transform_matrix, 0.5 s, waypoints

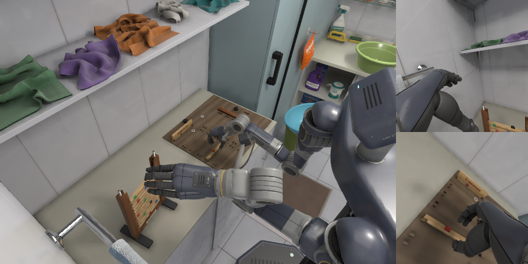R 447 -444 841, 0 1 -100, 89 -46 0, 38, tips 14 20 125, 24 73 125, 6 73 126, -10 40 66, -22 39 60. L 511 124 1321, 62 -33 -71, -78 -34 -52, 96, tips 15 12 123, 21 -106 124, 4 -106 125, -13 -107 122, -28 -104 102. Base. Camera 379 486 1852, 13 -70 -70, -98 -18 0
right matrix: 0.457 0.890 0.001 0.447 0.890 -0.457 0.005 -0.444 0.005 -0.002 -1.000 0.841; gripper: 0.038; thumb: 0.014 0.020 0.125; index: 0.024 0.073 0.125; middle: 0.006 0.073 0.126; ring: -0.010 0.040 0.066; little: -0.022 0.039 0.060
left matrix: 0.071 -0.784 0.616 0.511 -0.878 -0.343 -0.335 0.124 0.474 -0.517 -0.713 1.321; gripper: 0.096; thumb: 0.015 0.012 0.123; index: 0.021 -0.106 0.124; middle: 0.004 -0.106 0.125; ring: -0.013 -0.107 0.122; little: -0.028 -0.104 0.102
base: 0.000 0.000 0.000

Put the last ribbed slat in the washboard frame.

right matrix: 0.456 0.890 0.001 0.446 0.890 -0.456 0.005 -0.443 0.005 -0.001 -1.000 0.809; gripper: 0.022; thumb: 0.015 0.029 0.124; index: 0.024 0.065 0.125; middle: 0.006 0.063 0.125; ring: -0.010 0.040 0.065; little: -0.021 0.039 0.060
left matrix: 0.071 -0.784 0.616 0.511 -0.877 -0.344 -0.336 0.124 0.476 -0.516 -0.712 1.321
